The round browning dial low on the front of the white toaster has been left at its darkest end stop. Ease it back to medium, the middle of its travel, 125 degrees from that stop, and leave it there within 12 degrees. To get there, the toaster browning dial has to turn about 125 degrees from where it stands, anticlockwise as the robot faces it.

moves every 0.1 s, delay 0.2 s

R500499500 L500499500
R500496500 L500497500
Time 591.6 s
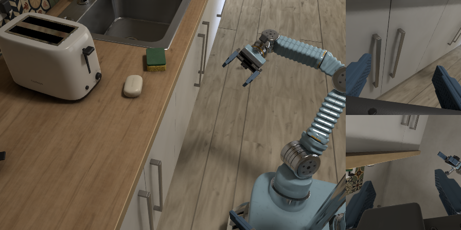C547 R560684470434513426572541444094e662684466 L530688329452531582586497552094e636683292

R500491500e500492500 L500491499e500492500
R501483499e501484500 L501483499e500484500
R501476499e500478500 L501476499e500477500
R501471500e499477500 L500471500e499477501
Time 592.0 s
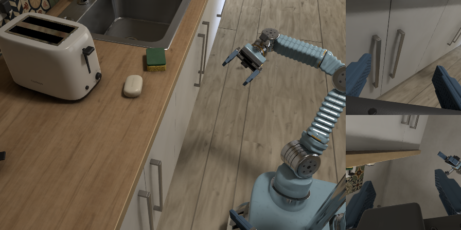C547 R560681470434513426572541444094e662683466 L530685329452531582586497552094e636682292

R500472500e499477500 L500472500e499477500
R500474500e499477500 L500475500e500477500
R500477499e500477500 L501477500e501478500
R500477500e500477500 L500476500e500478500
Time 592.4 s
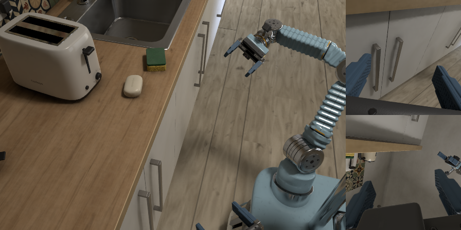C547 R560671470434513426572541444094e662674466 L530675329452531582586497552094e636673292

R500477499e500478500 L500477500e500478500
R501477499e500478500 L500477499e500478500
R501477499e501478500 L501478499e501478500
R501480500e501478500 L501480499e501478500
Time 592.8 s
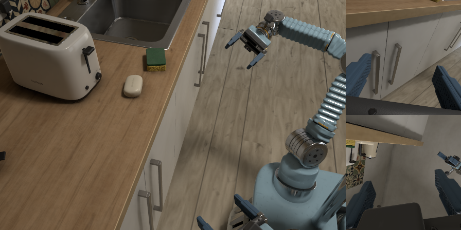C547 R560662470434513426572541444094e662665466 L530666329452531582586497552094e636664292

R500486500e501481501 L501486500e501481499
hold
L500498500
hold
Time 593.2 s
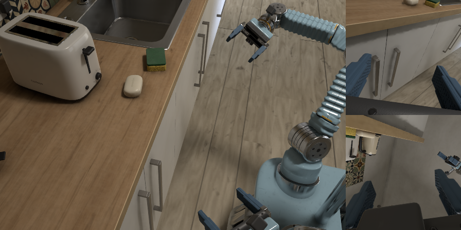C547 R560655470434513426572541444094e662657466 L530659329452531582586497552094e636655292

hold
hold
R492496497504500501497
R482494494509500502490
R469492490514501504500
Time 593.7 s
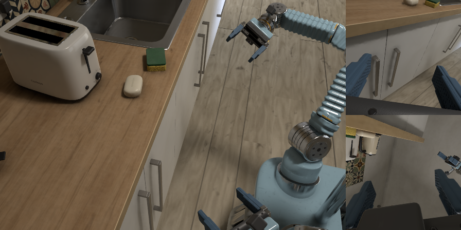C547 R560656470434513426572541444094e662656466 L530660329452531582586497552094e636655292

R461491488518501505492
R453489486521501506500
R448488486523500507492
R445488485524500509500
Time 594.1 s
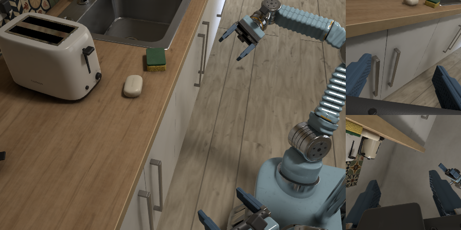C547 R549653467433523429569554452076e654653465 L530660329452531582586497552094e636655292

R444489485524500510492
R445488485524500510500
R444489486524500511492
R444489485523499511500
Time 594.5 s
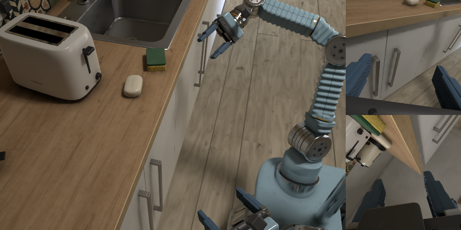C547 R527649461430537439562574473060e637647461 L530660329452531582586497552094e636655292

R443490485523498511492
R444491485523498512500
R444493485523498512491
R444496485522497512500
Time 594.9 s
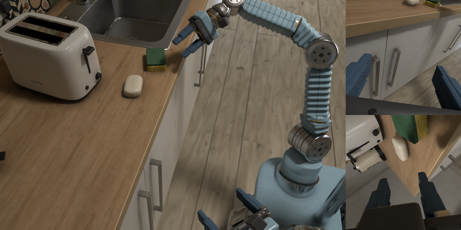C547 R505646455425544450551586501044e618645455 L530660329452531582585497552094e636655292

R443499485522497512500
R444503485522496512500
R446506484522496511500
R452509485519496510500
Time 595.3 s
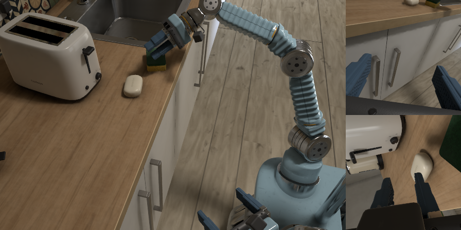C547 R482645448420546461536588530035e599649448 L529660329452531582585497552094e636655292

R459511487516496508497
R470510490513496506497
R479508493509497504500
R490503496
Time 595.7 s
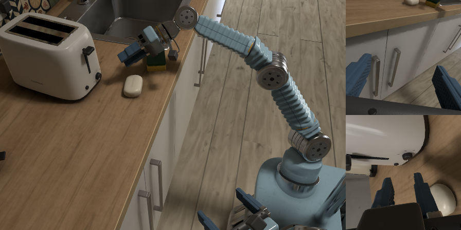C547 R462649442416545468522580555032e581657443 L530660329452531582586497552094e636655292

hold
R501498501500500501500
hold
hold
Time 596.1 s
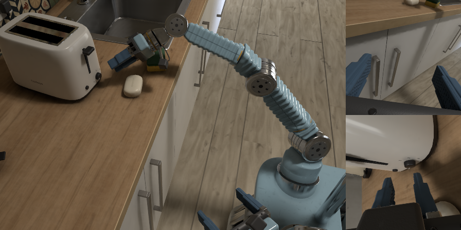C547 R456651439416544469518576562032e575661441 L530660329452531582586497552094e636655292

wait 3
R503497501
hold
R502497501
hold
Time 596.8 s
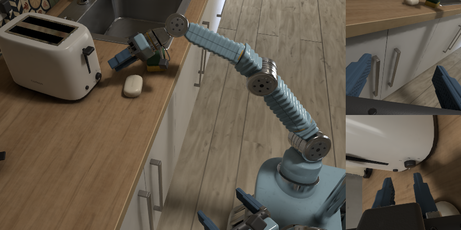C547 R456651440415544469517576562032e576661441 L530660329452531582586497552094e636655292

hold
hold
R498503500499499500500
R494508498497499501500
R490512497494497501500
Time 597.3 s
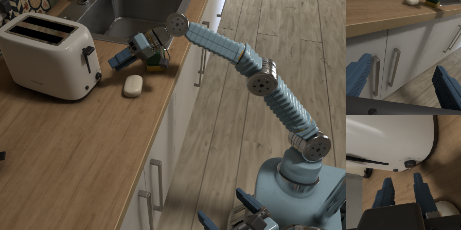C547 R456651440415544469517576562032e576661441 L530660329452531582586497552094e636655292

R489512496491496501500
R487513496490495501500
R488511495489495501500
R489508495489495501500
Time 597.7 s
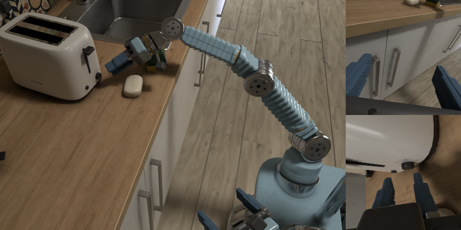C547 R453655439416541463514581557032e573664443 L530660329452531582586497552094e636655292

R491506497490495502500
R492504497492496502500
R494501497494497501500
R497499498496498500500
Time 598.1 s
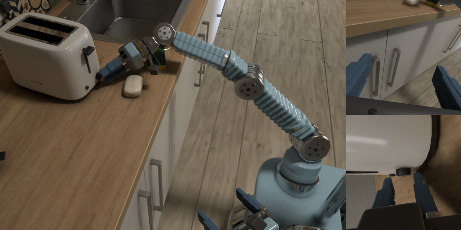C547 R448660437419534452510588546032e567671446 L530660329452531582586497552094e636655292

hold
hold
hold
hold
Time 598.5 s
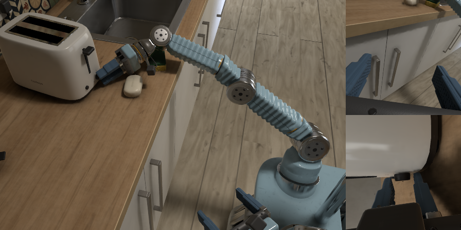C547 R446660436420530448508591540032e562677447 L530660329452531582586497552094e636655292

hold
R501499500500500500487
hold
hold
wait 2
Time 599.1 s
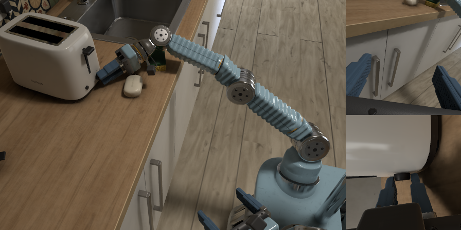C547 R446661436420530448508591541023e562677447 L530660329452531582586497552094e636655292

R501498500504502500494
R501499500509504500500
R501500500513506499500
R501500500516506499500
R501500501518506499500
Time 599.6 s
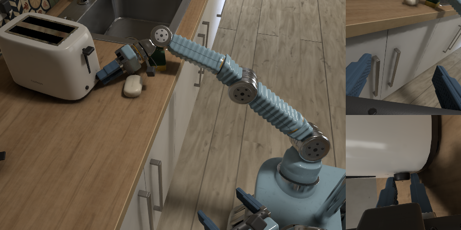C547 R446661436418535454511588547024e563675446 L530660329452531582586497552094e636655292

R501500501519506499500
R501500501519506499500
R501500501519505499500
R501500501519504500500
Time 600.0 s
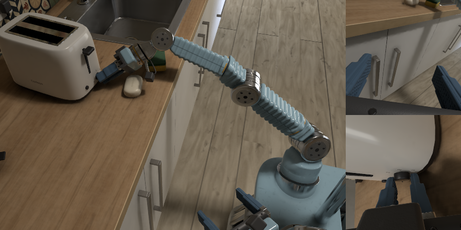C547 R445661436416546472518573566024e565672440 L530660329452531582586497552094e636655292

R501500501519504500500
R501499502519504500500
R501499502519503499500
R502499502519502499500
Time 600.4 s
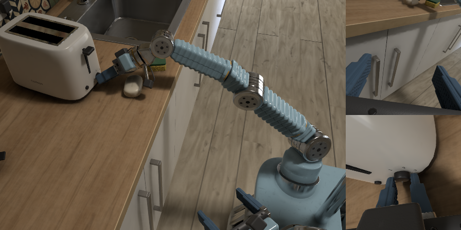C547 R445662436415551491524554581023e565670434 L530660329452531582586497552094e636655292

R502499502519501499500
R502498502519501499500
R502498502520501498500
R502498502519500498500
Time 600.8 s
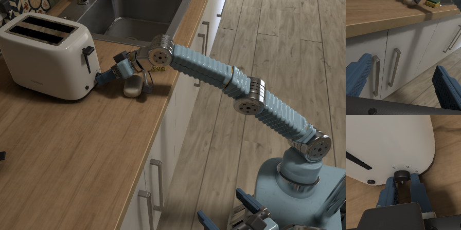C547 R445662437415553508527530591023e565670428 L529660329452531582586497552094e636655292

R502498502519500498500
R502498501516500498500
R501498501513499498500
R501498501508499499500
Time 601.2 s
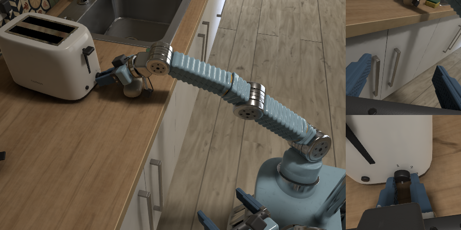C547 R445663438417551523529504596023e564671423 L530660329452531582586497552094e636655292

R501498500505499500510
hold
hold
R501499501500500500500
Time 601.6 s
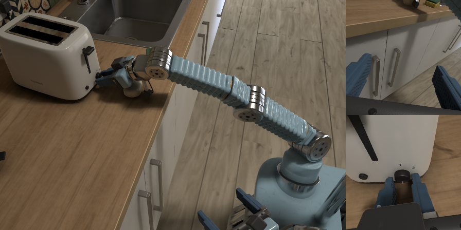C547 R445662438418549528529493596033e564671421 L530660329452531582586497552094e636655292

R501499501499500500500
R501499501495500501500
R501498500490500502500
R502498499485500502500
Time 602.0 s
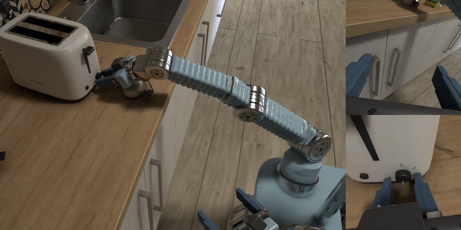C547 R445662438418550528529494596033e564671421 L530660329452531582586497552094e636655292

R502498499482499502500
R501498500481499502500
R501498499481499502500
R501499499480499502500
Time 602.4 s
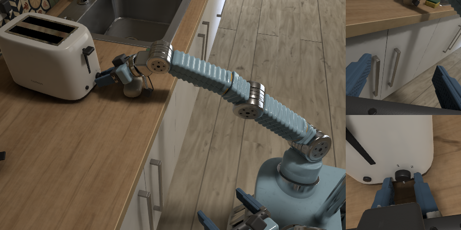C547 R445662437416552517528515595033e564671424 L530660329452531582586497552094e636655292

R502497499480498502500
R502497500481497502500
R501498499481497501500
R501498499481496501500
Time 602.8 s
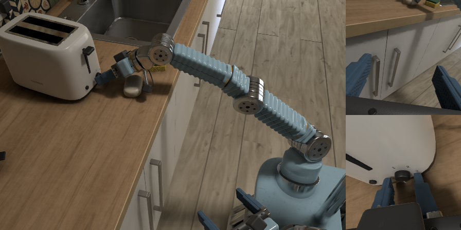C547 R445662437415553501526540588033e565670429 L530660329452531582586497552094e636655292

R501498499481496501500
R502497500482495501500
R502498500482495501500
R502498500482494501500
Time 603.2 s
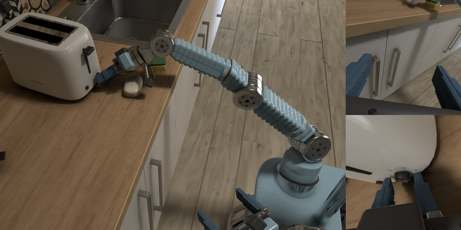C547 R445662436415550483521562575033e565670435 L530660329452531582586497552094e636655292

R502497499481493502500
R502497500482493502500
R502497500482493502500
R502497500485493502500
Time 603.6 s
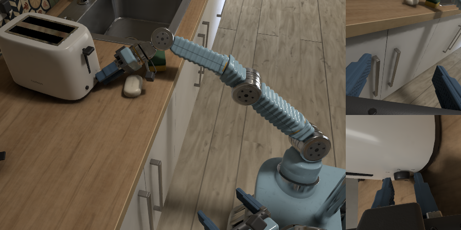C547 R446661436416542464514580559033e565672441 L530660329452531582586497552094e636655292

R501497500488494502500
R501498500492496501500
R501499500495498501500
hold
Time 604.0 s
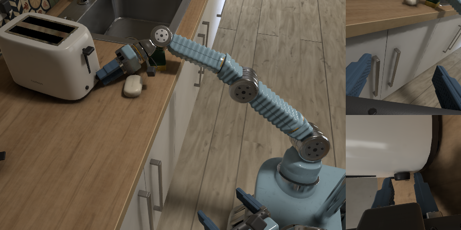C547 R446661436419532450508590543033e564675447 L530660329452531582586497552094e636655292

R502498501
hold
hold
hold
R501498500500500500486
